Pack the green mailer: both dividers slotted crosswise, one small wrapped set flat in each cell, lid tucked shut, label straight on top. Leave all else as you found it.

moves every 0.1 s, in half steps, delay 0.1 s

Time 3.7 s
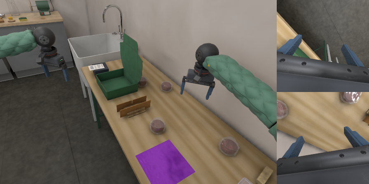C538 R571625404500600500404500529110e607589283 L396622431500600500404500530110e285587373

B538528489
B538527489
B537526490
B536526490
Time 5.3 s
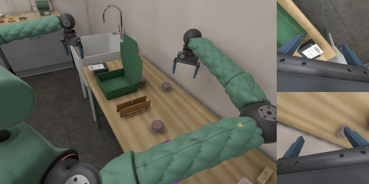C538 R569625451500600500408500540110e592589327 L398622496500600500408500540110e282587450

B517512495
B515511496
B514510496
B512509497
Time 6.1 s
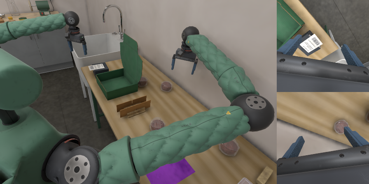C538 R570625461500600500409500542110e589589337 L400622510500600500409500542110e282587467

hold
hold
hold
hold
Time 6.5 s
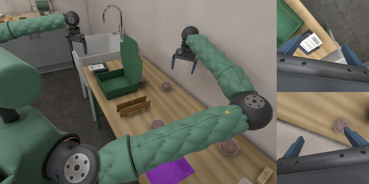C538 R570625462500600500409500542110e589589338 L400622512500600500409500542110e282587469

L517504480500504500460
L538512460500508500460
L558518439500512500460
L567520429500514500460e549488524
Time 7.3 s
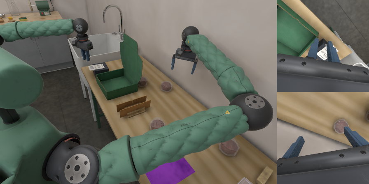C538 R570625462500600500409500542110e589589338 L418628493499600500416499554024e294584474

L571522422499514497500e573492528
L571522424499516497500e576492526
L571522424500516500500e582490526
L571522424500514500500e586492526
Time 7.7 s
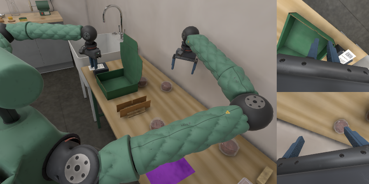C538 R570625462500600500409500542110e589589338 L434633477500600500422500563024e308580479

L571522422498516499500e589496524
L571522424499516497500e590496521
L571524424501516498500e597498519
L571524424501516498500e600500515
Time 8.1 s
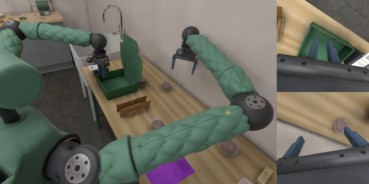C538 R570625462500600500409500542110e589589338 L449639461499600500430500571024e325577483

L569524423500516500500e605502513
L571522424498514499500e606502509
L571520424498514499500
L569522423501516498500
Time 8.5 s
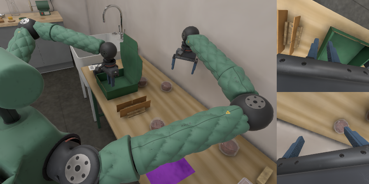C538 R570625462500600500409500542110e589589338 L465644445499600500438499579024e346576485

L571524424501516498500
L568522427501514498500e605508494
L558518437498512499500e592506490
L543512451500510500500e572510492
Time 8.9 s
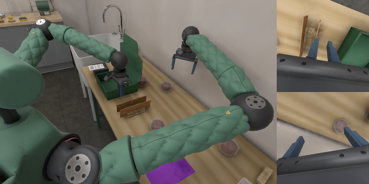C538 R570625462500600500409500542110e589589338 L480650429500600501447499585024e368576484

L521506473e540514498
Le518512502
L498496499499500497500
hold
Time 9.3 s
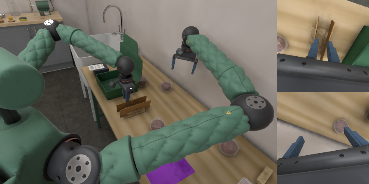C538 R570625462500600500409500542110e589589338 L486652423499600501451499587024e378576482

L503498499
L527504502
L553510505500502500500
L572518506e570522491
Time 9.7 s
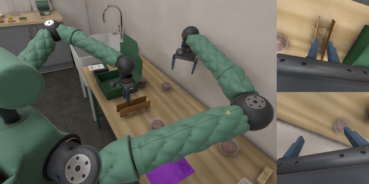C538 R570625462500600500409500542110e589589338 L489652423500600500451500587024e379577483

L573524507
L549536505
L522546505
L507548504
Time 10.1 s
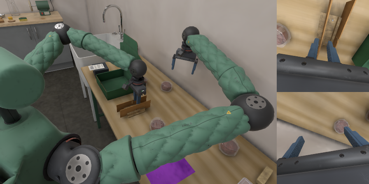C538 R570625462500600500409500542110e589589338 L503658425499600500452500588024e392581481

L503544503
L500528500e516522501
L499508497
hold
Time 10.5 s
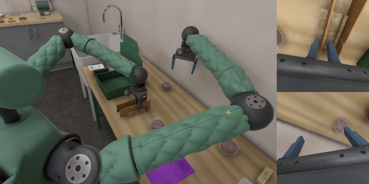C538 R570625462500600500409500542110e589589338 L504667426500600500452500588024e394586482

L496496499500500500476
hold
L498498499
hold
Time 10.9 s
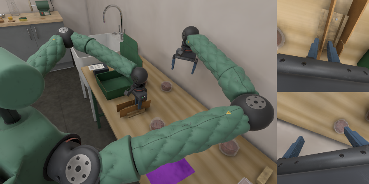C538 R570625462500600500409500542110e589589338 L504667425500600500452500588020e394585482

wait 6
L496496499
hold
L496494499
hold
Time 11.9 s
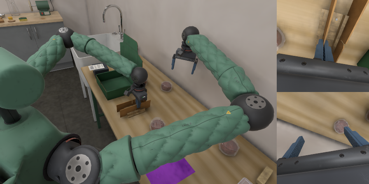C538 R570625462500600500409500542110e589589338 L504667425500600500452500588002e394585482

hold
L498470499
L498442499
L496420501e492470491
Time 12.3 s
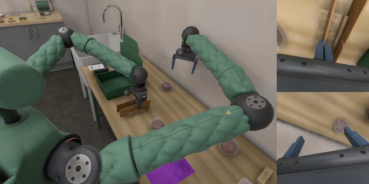C538 R570625462500600500409500542110e589589338 L504665425500600500452500588002e394585481

L494422500500494500500e490468491
L489444507500470500500e488472492
L484472516500446500500e485478495
L481490519500432500500e482480496
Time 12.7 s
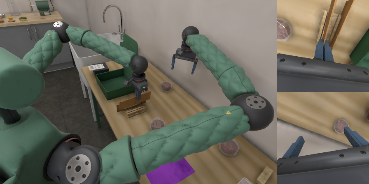C538 R570625462500600500409500542110e589589338 L503651426500600500444500583002e390576479

L479496520500428500500e482480496
L477498518500426500500
L477498520500426500500
L479498520500424500500e483478494
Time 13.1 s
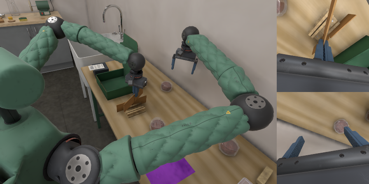C538 R570625462500600500409500542110e589589338 L499650430500600500411500545002e385570478

L479498520500426500500
L479496519500426500500
L477498520500426500500
L479498519502432501500e489478490
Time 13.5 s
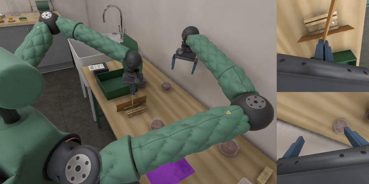C538 R570625462500600500409500542110e589589338 L495650435500600500400500492002e380564476

L482498515502444501500e494476487
L489496507500466500500
L496496501
L498498499500498500500
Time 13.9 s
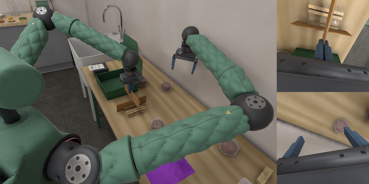C538 R570625462500600500409500542110e589589338 L492650438500600500412500453002e376558473

hold
L498500499
L499510497
L501520498
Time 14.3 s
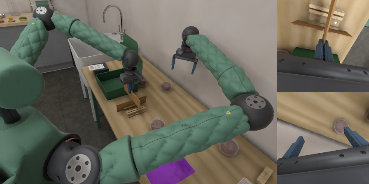C538 R570625462500600500409500542110e589589338 L492650438499600500412499452002e376558473

L501528498
L500530500
L498528499
L498530499
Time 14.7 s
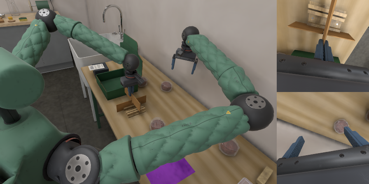C538 R570625462500600500409500542110e589589338 L493656438499600500412499452002e378561475

L498534499
L498532499
L498520499
hold
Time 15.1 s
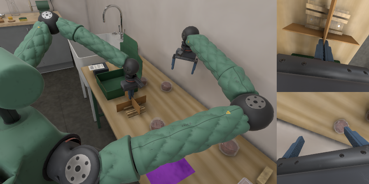C538 R570625462500600500409500542110e589589338 L493662438499600500412499452002e380564476

hold
L496476499e501494496
L496446501e492482491
L495412503e482474490
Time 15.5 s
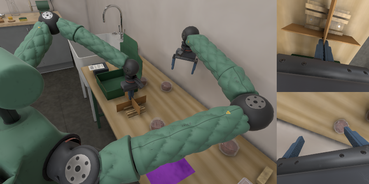C538 R570625462500600500409500542110e589589338 L493662438499600500412499452002e380563476

L490400511e473476491
L475418538e458486501
L458448566e443506513
R497498501 L446474588e434520523
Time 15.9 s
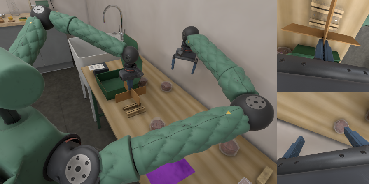C538 R570625461500600500409500542110e589589338 L491644441500600500412500452002e372557473

L442494595e436528523
L444502595e442532523
L447504592e447532521
L448502595e448532519
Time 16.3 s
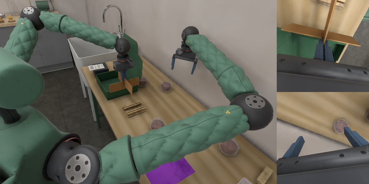C538 R570625462500600500409500542110e589589338 L479642461500600499412499452002e357560477

L446502596e450534518
L448504595500498500500e457534516
L450502597e462532515
L458502579e473528512
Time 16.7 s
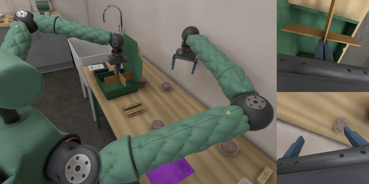C538 R570625462500600500409500542110e589589338 L469643481500600499412499452002e344565480

L466500560e482522509
L481500532
hold
hold
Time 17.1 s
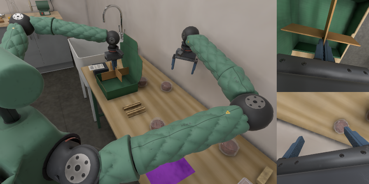C538 R570625462500600500409500542110e589589337 L462644495500600499413499452002e337569481

hold
hold
L503518499
L509540497500502500500
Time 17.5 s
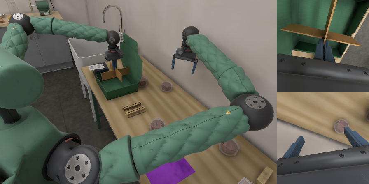C538 R570625462500600500409500542110e589589338 L462644495500600500413499452002e337569481

L508562496
L503568499e522534517
L498562499
L496550499
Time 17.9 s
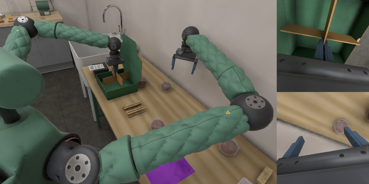C538 R570625462500600500409500542110e589589338 L464655494499600499412499452002e340574484

L497536497
L498530499
L498528499
L498530499
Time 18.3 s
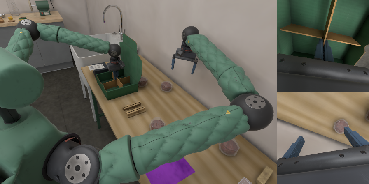C538 R570625462500600500409500542110e589589338 L464664494500600499412499452002e341578485

L496520499
L496510499
hold
hold
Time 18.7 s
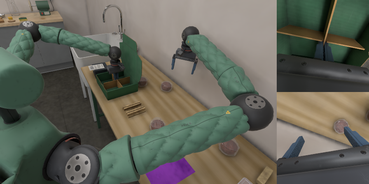C538 R570625462500600500409500542110e589589338 L464668494500600499412499452002e342580486

hold
L498498499500500500514
hold
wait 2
L497492497e510500501
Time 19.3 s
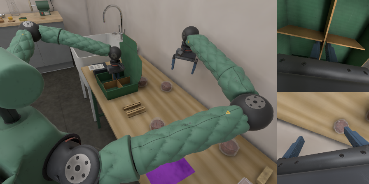C538 R570625462500600500409500542110e589589338 L464669494499600500412499452016e342580486

L497468497e508488496
L499440496501502498500
L509422486503510499500
L519422468503520499500
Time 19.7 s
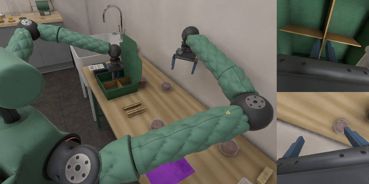C538 R570625462500600500409500542110e589589338 L464663494500600500412500453016e341576485

L538448441503538499500e537486497
L551480420503554497540e556496501
L559498410503560497540e566506504
L559500408506562496540e570512506
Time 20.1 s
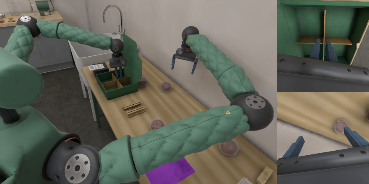C538 R570625462500600500409500542110e589589337 L472652483502600502403502477021e346572483

L559498410506560496540e570512506
L560498406504562495540e572514504
L557498407503560497500e575516501
L557498407503560497500e578518500
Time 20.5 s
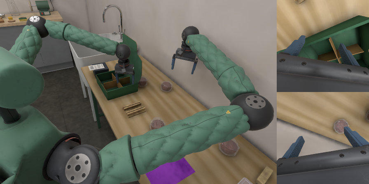C538 R570625462500600500409500542110e589589338 L485652464505600504402504522101e359572483

L559498410504560495500e578518498
L560500406504562495500e581520497
L559498408504560495500e584524493
L559498408504560495500e585524490
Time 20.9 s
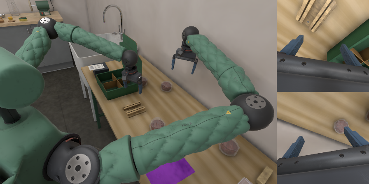C538 R570625462500600500409500542110e589589338 L497653445510599504422505562101e375573482

L559498408504560495500e586524488
L557498407503562497500e589528485
L557498407505560497500e588528482
L557498407504560495500e586530480
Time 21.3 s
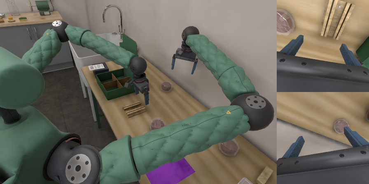C538 R570625462500600500409500542110e589589338 L511653425513599501457505590101e392576479

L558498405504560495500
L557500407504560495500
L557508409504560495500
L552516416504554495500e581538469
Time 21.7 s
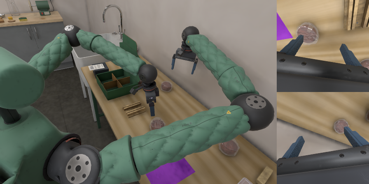C538 R570625462500600500409500542110e589589338 L523653405515599498499502600101e410581473

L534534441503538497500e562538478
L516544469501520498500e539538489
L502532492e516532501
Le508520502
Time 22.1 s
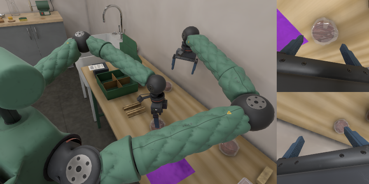C538 R570625462500600500409500542110e589589338 L532660393516599495528500596101e422587469

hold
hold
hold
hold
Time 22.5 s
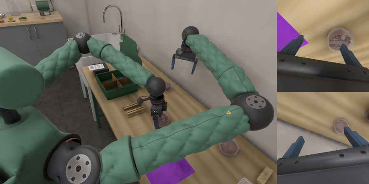C538 R570625462500600500409500542110e589589338 L532662393517598495528500596101e422588469

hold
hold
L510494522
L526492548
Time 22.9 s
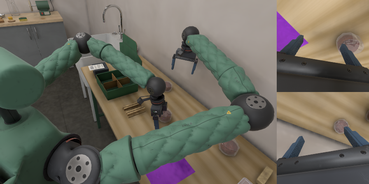C538 R570625462500600500409500542110e589589338 L532662393517598495528500596101e422588469

L538490571
L542494579e504526506
L531516560
L518540535503500499500
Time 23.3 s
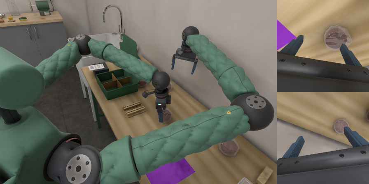C538 R570625462500600500409500542110e589589338 L539661406516599494528501596101e421591471

L506552513
L501550504
L497536497498500499493
hold
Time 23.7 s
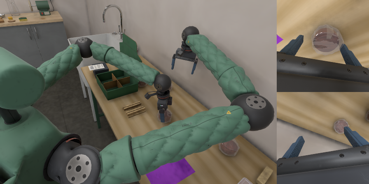C538 R570625462500600500409500542110e589589338 L542670411517598496528499596101e422596472

L498498499500500500493
L496494499500500500493
Le505502497
L498496499500500500493
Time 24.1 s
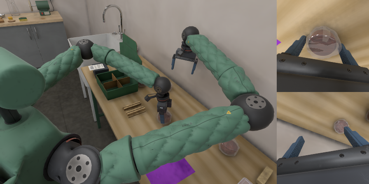C538 R570625462500600500409500542110e589589338 L542672411517599495528500596088e422598472

hold
L499498497500500500493
hold
L498498499501500498493
hold
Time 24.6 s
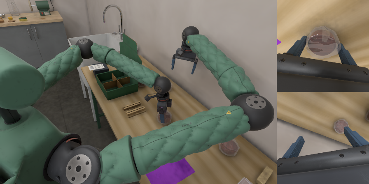C538 R570625462500600500409500542110e589589338 L542672411516599495528500596083e423597472

hold
L496466501
L490436505
L470418520
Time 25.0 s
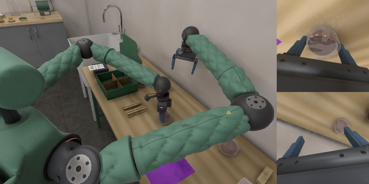C538 R570625462500600500409500542110e589589338 L542670411517598495528500596083e422596472

L448420536e449472521
L427438552500498500500e426478533
L417462562e418496539
L413478567499498502500e411506541
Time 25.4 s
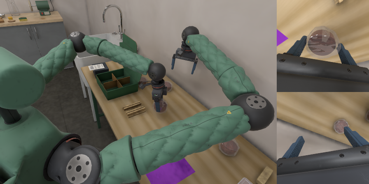C538 R570625462500600500409500542110e589588338 L532655418517598496528499596083e410588476

L413480569499498502500e411506536
L416484572e409508534
L420486579500498500500e408512531
L429488584e416518527
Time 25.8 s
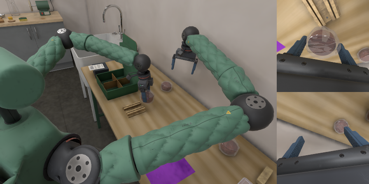C538 R570625462500600500409500542110e589589338 L514652433517598495527500596083e389588484

L433492590500498500500e421522523
L440496596e427522518
L445498598502498501500
L449496599
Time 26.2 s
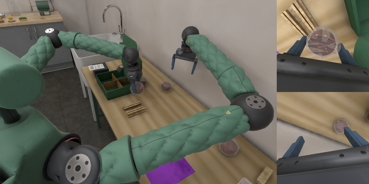C538 R570625462500600500409500542110e589589338 L500651452517598495526500597083e369590489

L449496599500498500500
L449498599500496500500e444524509
L446500602e448520506
L447498599e452522506
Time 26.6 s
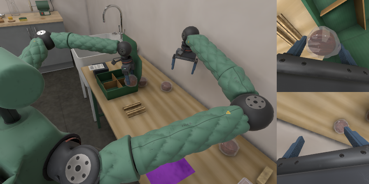C538 R570625462500600500409500542110e589589338 L490651473517598496524500597083e355594491

L447498599500498500500e456524505
L449498599e459522504
L450498595e470522503
L457498583502498501500e478522503
